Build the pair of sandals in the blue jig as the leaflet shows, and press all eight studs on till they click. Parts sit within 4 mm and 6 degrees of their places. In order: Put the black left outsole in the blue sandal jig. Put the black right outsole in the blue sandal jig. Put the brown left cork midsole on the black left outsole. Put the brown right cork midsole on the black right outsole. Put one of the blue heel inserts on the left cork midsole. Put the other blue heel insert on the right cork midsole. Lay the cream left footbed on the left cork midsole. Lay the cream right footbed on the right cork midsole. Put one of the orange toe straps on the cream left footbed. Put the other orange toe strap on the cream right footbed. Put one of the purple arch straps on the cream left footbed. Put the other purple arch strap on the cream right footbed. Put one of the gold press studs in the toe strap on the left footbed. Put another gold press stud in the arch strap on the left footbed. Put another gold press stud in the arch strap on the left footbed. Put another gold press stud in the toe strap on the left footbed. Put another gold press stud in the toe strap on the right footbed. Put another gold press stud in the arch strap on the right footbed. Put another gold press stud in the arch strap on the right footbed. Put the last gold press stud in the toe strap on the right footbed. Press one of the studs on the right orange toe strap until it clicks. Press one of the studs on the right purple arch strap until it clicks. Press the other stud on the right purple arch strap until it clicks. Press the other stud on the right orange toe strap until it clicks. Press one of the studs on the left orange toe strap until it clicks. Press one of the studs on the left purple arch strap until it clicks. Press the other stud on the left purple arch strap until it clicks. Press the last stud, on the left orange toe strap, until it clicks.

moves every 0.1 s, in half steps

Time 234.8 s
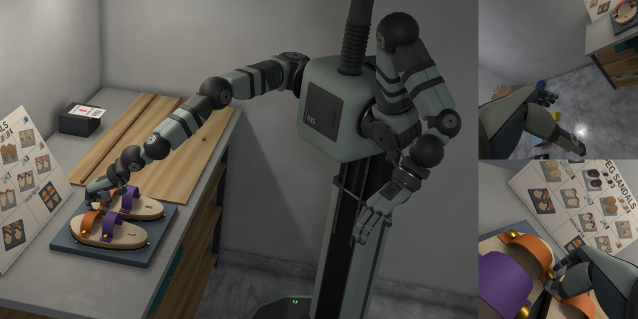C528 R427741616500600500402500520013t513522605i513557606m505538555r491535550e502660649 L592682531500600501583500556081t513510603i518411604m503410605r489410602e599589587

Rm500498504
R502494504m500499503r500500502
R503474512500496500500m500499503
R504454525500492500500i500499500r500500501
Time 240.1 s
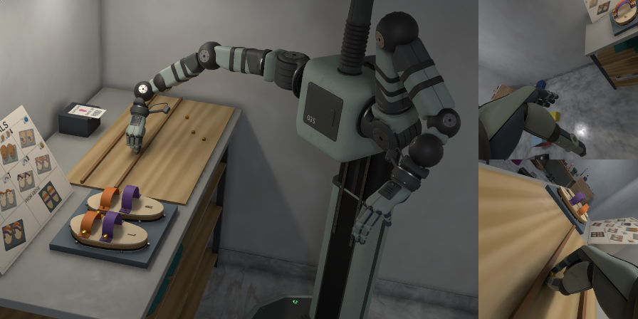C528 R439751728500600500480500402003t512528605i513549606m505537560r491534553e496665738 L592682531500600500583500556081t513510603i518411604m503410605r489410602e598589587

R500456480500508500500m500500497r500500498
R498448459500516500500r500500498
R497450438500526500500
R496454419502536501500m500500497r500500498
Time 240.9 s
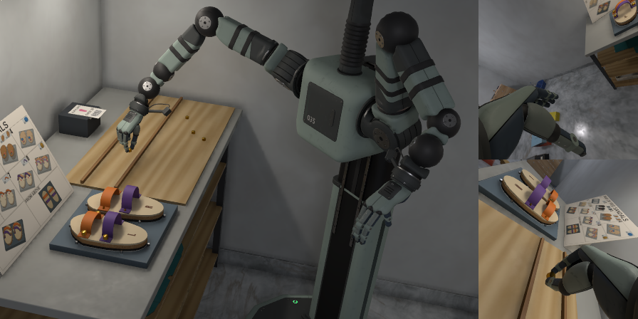C528 R435734696500600500437500422003t512528605i513549606m505537554r491535549e493633724 L592682531500600500583500556081t513510603i518411604m503410605r489410602e598589587

R495474396501546498500
R494478395500546500500t502512497m500501499r500501498
R494480395502546501500
R495484396502546501500
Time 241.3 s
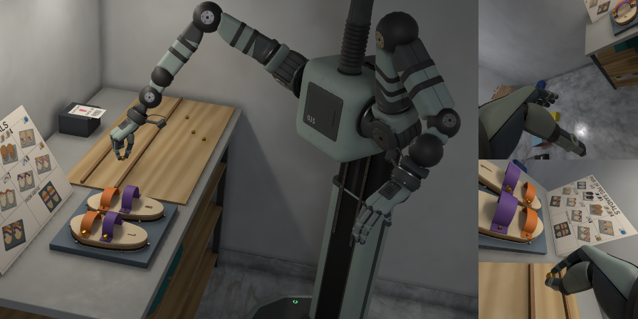C528 R433729673500600501414500449003t512528605i513549606m505538553r491536547e492625709 L592682531500600500583500556081t513510603i518411604m503410605r489410602e598589587

R494484395500546500500
R494488395500546500500
R491492396500546500500
R491496396500546500500
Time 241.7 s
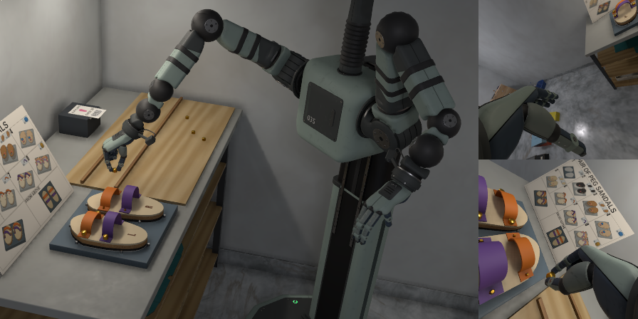C528 R431728650501600501402501480003t512528605i513549606m505538553r491536547e492624687 L592682531500600500583500556081t513510603i518411604m503410605r489410602e598589587

R492502397500548500500
R493510402502546501500
R493520410500542503500
R497532430499532502500
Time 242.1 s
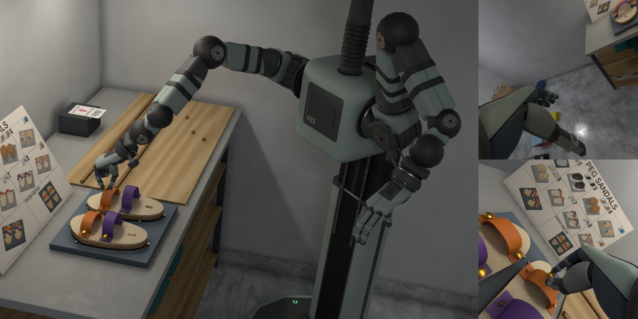C528 R429730632500600501400500509003t512528605i513549606m505538553r491536547e496636664 L592682531500600500583500556081t513510603i518411604m503410605r489410602e598589587

R499540454500520500500
R500530480500510500500
R501512496499504502500
hold
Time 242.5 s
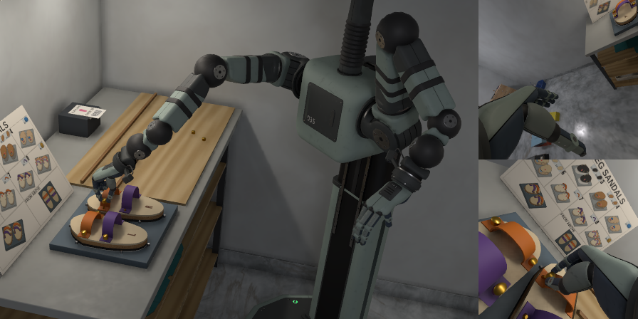C528 R429737625500600500402500519003t512528605i513549606m505538553r491536547e498646656 L592682531500600501583500556081t513510603i518411604m503410605r489410602e599589587

hold
R499504502
R496512502499500502500
R499516502
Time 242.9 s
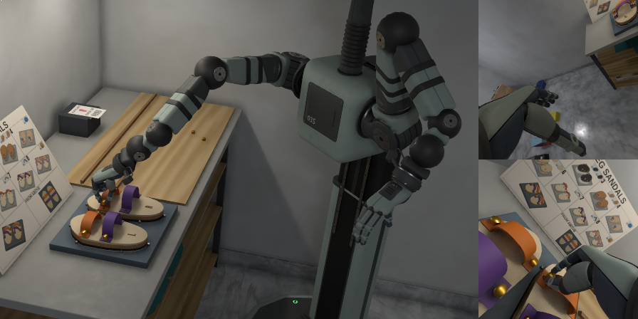C528 R429738625500600500402500519003t512528605i513549606m505538553r491536547e497648656 L592682531500600501583500556081t513510603i518411604m503410605r489410602e599589587

R500514503
R500510503
R500508503
R503506502
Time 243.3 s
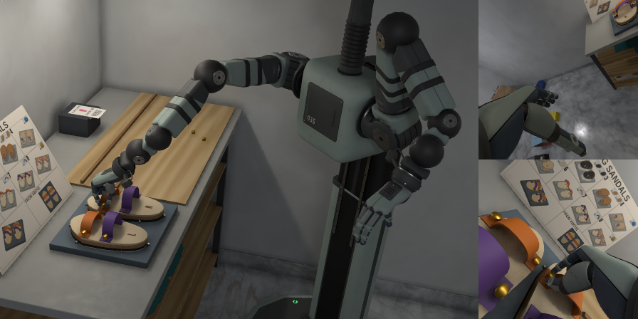C528 R429740625500600500402500519003t512528605i513549606m505538553r491536547e497650656 L592682531500600501583500556081t513510603i518411604m503410605r489410602e599589587

hold
hold
hold
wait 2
R502496501t503512496i502488496
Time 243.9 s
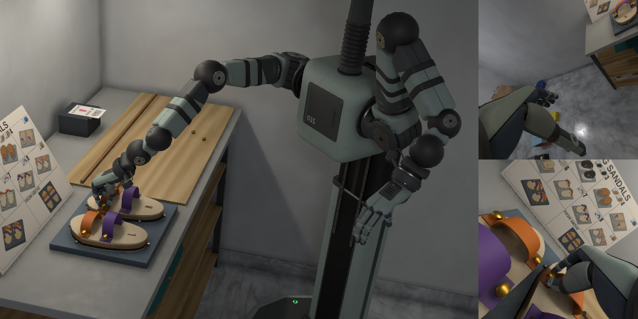C528 R429741625500600500402500519003t512528605i513549606m505538553r491536547e497650656 L592682531500600501583500556081t513510603i518411604m503410605r489410602e599589587

hold
R502498501
hold
hold
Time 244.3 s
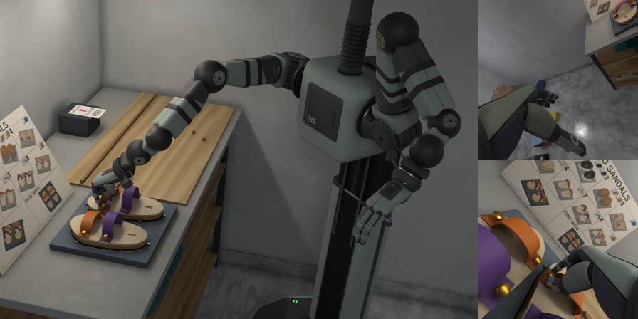C528 R429741625500600500402500519003t514528605i513549606m505538553r491536547e497650656 L592682531500600501583500556081t513510603i518411604m503410605r489410602e599589587

Rt501509497i501491497
Rt500503499i500497499
Rt500499500i500501500
hold
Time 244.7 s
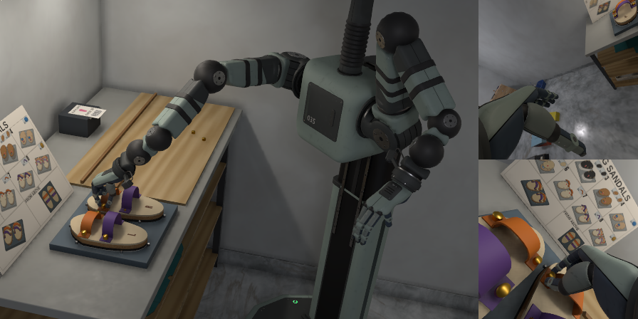C528 R429741625500600500402500519004t513527605i513550606m505538553r491536547e497650656 L592682531500600501583500556081t513510603i518411604m503410605r489410602e599589587

Rt500499500i500501500
hold
Rt501497500i500503500
Rt500494500i499507499m500499502r500499502
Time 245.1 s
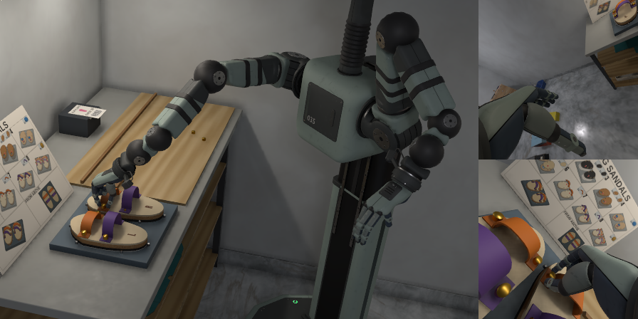C528 R429741625500600500402500519007t513526605i513552606m505538553r491536547e497650656 L592682531500600501583500556081t513510603i518411604m503410605r489410602e599589587

Rt500494500m500500503r500499504
Rt499497499m500499506r500499504
Ri500501500m500500503r500499505
Rm500498504r500499505
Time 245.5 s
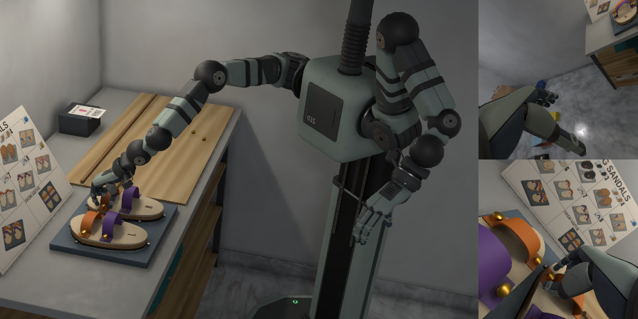C528 R429741625500600500402500519015t513521604i512558606m505537558r491535551e497650656 L592682531500600501583500556081t513510603i518411604m503410605r489410602e599589587

R502494504m500499503
R504472508m500499503
R506450519r500500501
R514440555503500500500m500500502
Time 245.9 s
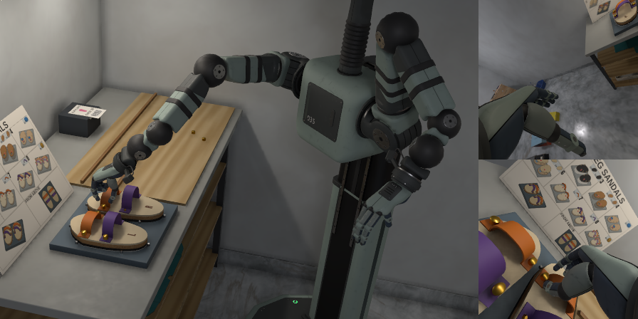C528 R429736626499600500402499519013t513521604i513558606m505536561r491534555e497644657 L592682531500600501583500556081t513510603i518411604m503410605r489410602e599589587

R523444592506500499500
R531458616506500499500m500501501
R534472625507500498500
R532484627507500498500
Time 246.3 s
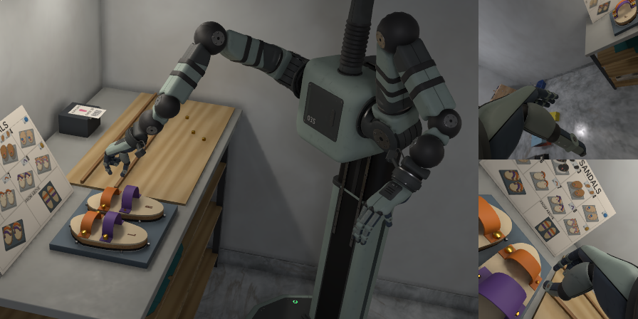C528 R435726648500600504402499519014t513521604i513558606m505536562r491534555e495627673 L592682531500600501583500556081t513510603i518411604m503410605r489410602e599589587

R534490625507500498500
R535494626507500498500e498468583
R535496626507500498500e501474586
R535498626507500498500e505480584
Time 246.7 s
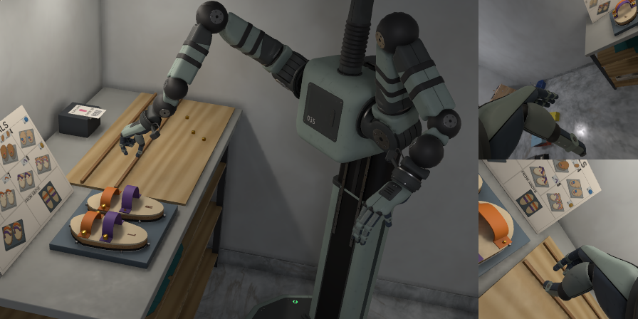C528 R442725676501600509402499519014t513521604i513558606m505537562r491534555e495618691 L592682531500600501583500556081t513510603i518411604m503410605r489410602e599589587

R534500625508500499500e508484583
R534502625508500499500e511488586
R534504625507500498500
R535506626507502498500
